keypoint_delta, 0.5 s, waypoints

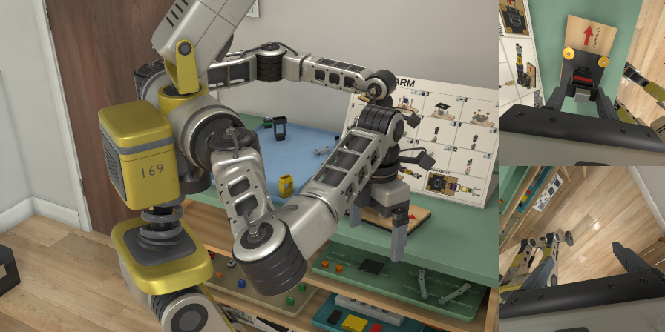R 182 627 912, 0 100 0, 44 0 -90, 110. L 274 740 1384, 0 100 0, -68 0 -74, 50. Base. Camera 876, -3 46 89, 100 6 0

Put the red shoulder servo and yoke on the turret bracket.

L499518500509499510492499491 B500500500
